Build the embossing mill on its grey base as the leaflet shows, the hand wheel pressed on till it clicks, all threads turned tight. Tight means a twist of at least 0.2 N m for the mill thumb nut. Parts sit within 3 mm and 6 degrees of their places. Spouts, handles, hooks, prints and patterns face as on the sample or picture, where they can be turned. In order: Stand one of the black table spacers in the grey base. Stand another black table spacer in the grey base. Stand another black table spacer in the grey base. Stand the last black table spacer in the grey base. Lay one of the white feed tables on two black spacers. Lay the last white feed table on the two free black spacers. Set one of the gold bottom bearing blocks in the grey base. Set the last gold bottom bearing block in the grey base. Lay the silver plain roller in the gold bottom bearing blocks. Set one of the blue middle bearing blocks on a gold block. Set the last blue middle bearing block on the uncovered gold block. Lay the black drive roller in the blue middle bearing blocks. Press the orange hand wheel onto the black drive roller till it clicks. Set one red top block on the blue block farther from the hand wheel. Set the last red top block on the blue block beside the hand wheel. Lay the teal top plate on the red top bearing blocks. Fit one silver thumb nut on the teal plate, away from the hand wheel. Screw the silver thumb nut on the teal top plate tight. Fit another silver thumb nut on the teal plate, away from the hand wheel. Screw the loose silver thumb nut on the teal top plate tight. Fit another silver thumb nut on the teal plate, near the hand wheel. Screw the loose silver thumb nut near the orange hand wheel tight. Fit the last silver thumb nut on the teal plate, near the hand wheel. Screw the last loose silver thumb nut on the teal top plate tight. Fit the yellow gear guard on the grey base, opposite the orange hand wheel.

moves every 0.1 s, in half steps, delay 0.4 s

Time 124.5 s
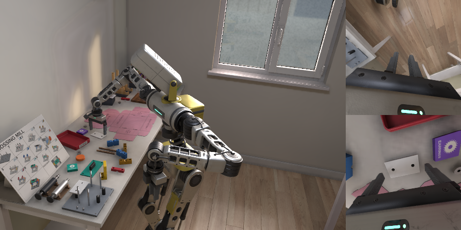C527 R390773699500600500412500548110e442673720 L494725491500600500551500414028e565680491

R500526498
R498518500
hold
R500502500
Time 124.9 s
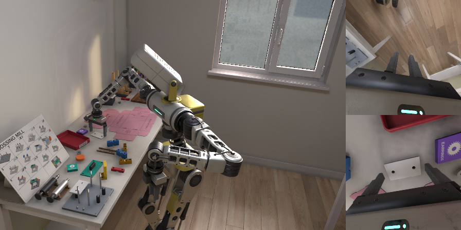C527 R390777698500600500412501547110e440675719 L494725491500600500551500414028e565680491

R500500500502500500474
hold
hold
hold
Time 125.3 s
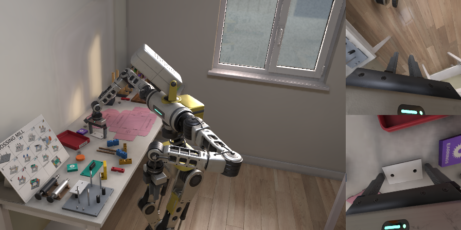C527 R389780698500600500412500547110e439677718 L494725491500600500551500414028e565680491

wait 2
R500490500
R500478498
R502462492500502500500
R505454480500506500500
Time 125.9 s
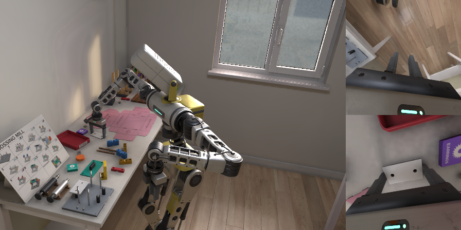C527 R389780698500600500412500547095e439677718 L494725491500600500551500414028e565680491

R510452461500510500500
R514456439500514500500
R519466417500520500500
R522476403498524500500
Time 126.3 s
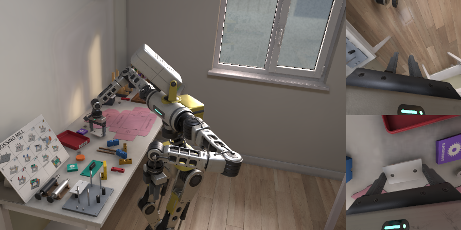C527 R390774697500600501412500548095e441674719 L494725491500600500551500414028e565680491

R524482399498524500500
R524482399500524500500
R524480397500526500500
R524480397500526498500
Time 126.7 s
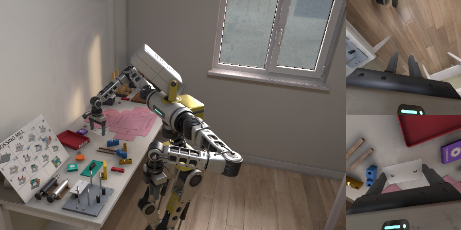C527 R394764679500600500421500561095e441673719 L494725491500600500551500414028e565680491

R524482397498526498500
R524482399498526500500e451546457
R524480399500526500500e447548447
R524480397500524500500e444552432
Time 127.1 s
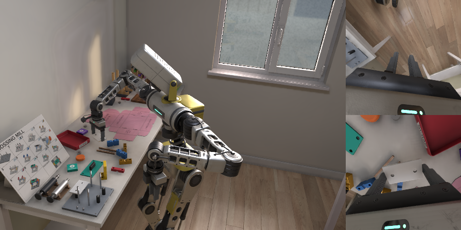C527 R399760656500600501433500575095e434682715 L494725491500600500551500414028e565680491

R526482397500526500500
R524480397498526500500
R524480399498524500500
R524480399500524500500
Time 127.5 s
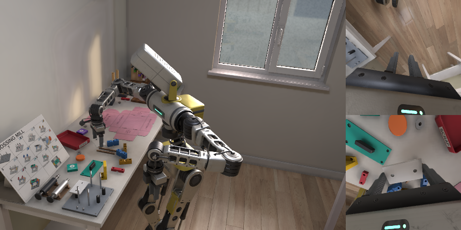C527 R405756634500600500449500586095e422694703 L494725491500600500551500414028e565679491

R524480397500526500500
R524482397498526500500
R524482399498526500500
R524480399500524500500e483494391
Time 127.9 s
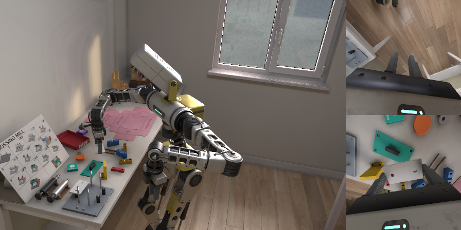C527 R410751611500600500466500594095e412703683 L494725491500600500551500414028e565680491

R524480397500524500500e485476393
R524480397498526500500e492468397
R524480399498526500500e500466402
R524480399498524500500
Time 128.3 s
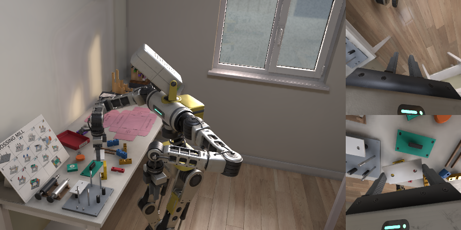C527 R416747588500600500485500599095e407706659 L494725491500600500551500414028e565679491

R524480399498524500500
R524482401498524500500
R519494413500520502500
R516508431500516502500
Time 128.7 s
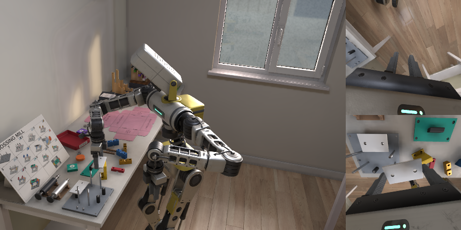C527 R421743566500600500505500600095e407700636 L494725491500600500551500414028e565679491

R511530455498512500500
R506548474
R501562490498502500500
R500568498
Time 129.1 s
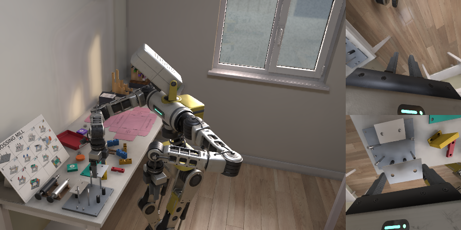C527 R426741547500600501521499598095e415698617 L494725491500600500551500414028e565679491

R500562500e506522502
R500552500
R500536500
R500522500
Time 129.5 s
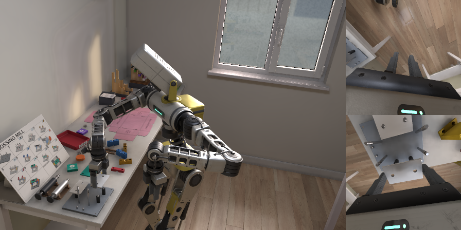C527 R427754543500600500524500597095e418704615 L494725491500600500551500414028e565679491

R500510500
hold
hold
hold
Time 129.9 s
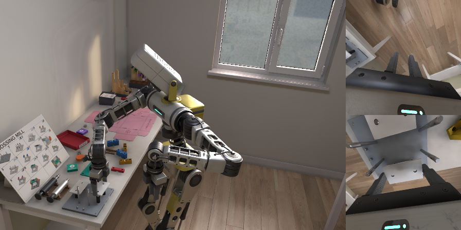C527 R427763543500600499524501597095e419707615 L494725491500600500551500414028e565680491

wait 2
R500504502
R500508502
R500510500502500500500
R498510500
R500512500
R500512500
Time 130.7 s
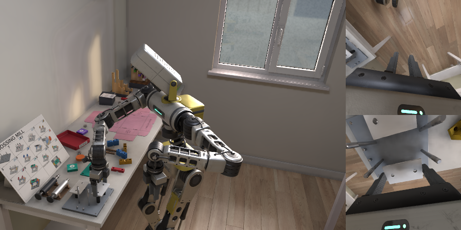C527 R427764543500600499524501597095e419708615 L494725491500600500551500414028e565680491

R500510500
R500510500
hold
hold
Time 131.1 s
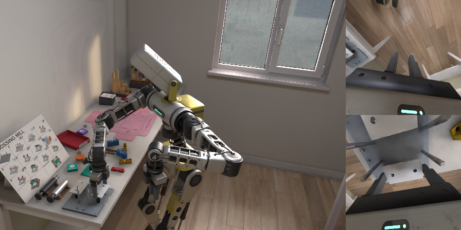C527 R427766543500600500524500597095e420708615 L494725491500600500551500414028e565680491

hold
R500502502500502500510
R500502502500502500509
R500500500
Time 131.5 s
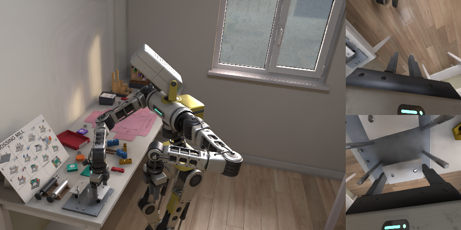C527 R427768543500600500524500597095e420709615 L494725491500600500551500414028e565680491

hold
hold
hold
R500490500
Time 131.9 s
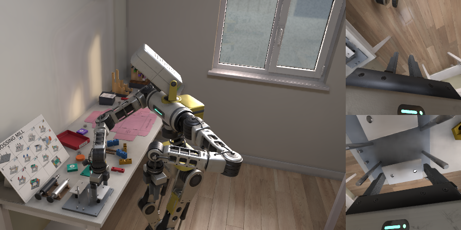C527 R427768543500600500524500597104e420709615 L494725491500600500551500414028e565680491

R500478500 L500500500500500500540
R500460500 L500500500500500500540
R500444500 L500500500500500500540
R498430506 L500500500500500500522
R497426514e479464509
